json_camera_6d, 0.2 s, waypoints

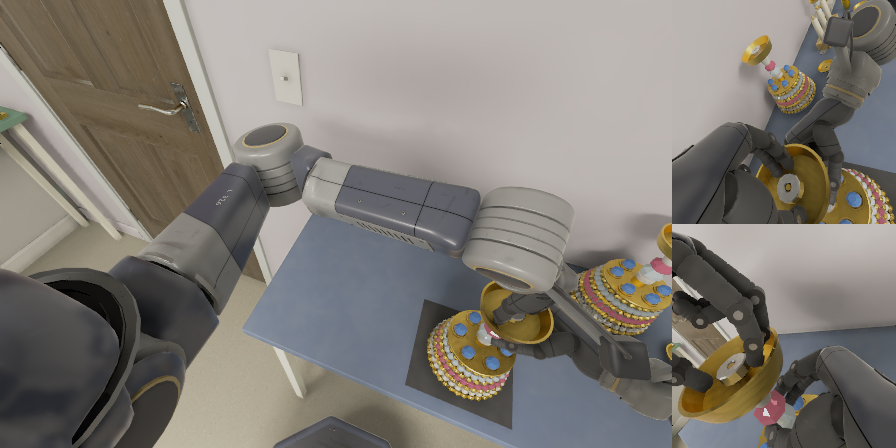R 263 172 485, -91 19 37, 11 -76 65, 22, tips 16 28 124, 23 64 125, 6 67 125, -10 43 56, -22 42 51. L 255 121 420, 0 65 76, -91 31 -27, 37, tips 16 -21 124, 24 -73 125, 7 -73 125, -10 -40 66, -21 -39 59. Base. Camera 629, 0 -65 -76
{"right": {"position": [0.263, 0.172, 0.485], "rotation": [-0.405, -0.627, -0.666, 0.107, -0.755, 0.647], "gripper": 0.022, "thumb": [0.016, 0.028, 0.124], "index": [0.023, 0.064, 0.125], "middle": [0.006, 0.067, 0.125], "ring": [-0.010, 0.043, 0.056], "little": [-0.022, 0.042, 0.051]}, "left": {"position": [0.255, 0.121, 0.420], "rotation": [0.406, 0.697, -0.591, -0.914, 0.307, -0.266], "gripper": 0.037, "thumb": [0.016, -0.021, 0.124], "index": [0.024, -0.073, 0.125], "middle": [0.007, -0.073, 0.125], "ring": [-0.010, -0.040, 0.066], "little": [-0.021, -0.039, 0.059]}, "base": [0.000, 0.000, 0.000]}

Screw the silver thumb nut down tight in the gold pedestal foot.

{"right": {"position": [0.262, 0.176, 0.489], "rotation": [-0.403, -0.623, -0.670, 0.104, -0.759, 0.643], "gripper": 0.006, "thumb": [0.009, 0.042, 0.119], "index": [0.024, 0.060, 0.124], "middle": [0.006, 0.056, 0.120], "ring": [-0.011, 0.042, 0.056], "little": [-0.022, 0.042, 0.051]}, "left": {"position": [0.256, 0.122, 0.421], "rotation": [0.712, 0.536, -0.453, -0.702, 0.540, -0.465], "gripper": 0.037, "thumb": [0.016, -0.020, 0.124], "index": [0.024, -0.073, 0.125], "middle": [0.007, -0.073, 0.125], "ring": [-0.010, -0.040, 0.066], "little": [-0.021, -0.039, 0.058]}, "base": [0.000, 0.000, 0.000]}
